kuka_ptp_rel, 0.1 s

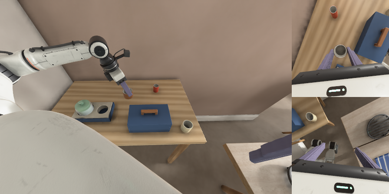R joints 111 60 -87 127 -68 100 -110, 330 -229 217, 0 0 -100, 0 -100 0, 128. L joints 82 81 -78 119 88 -78 11, 432 346 117, 25 -13 -96, -45 -89 0, 56. Torso joints 266. Base. Head 31 46. Camera 138 42 495, 59 36 -73, 52 -85 0

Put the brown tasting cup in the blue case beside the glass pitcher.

L: PTP_REL {A1 -0.70, A2 4.68, A3 0.19, A4 2.20, A5 1.43, A6 0.81, A7 -3.58}
L: GRIP(50.3)
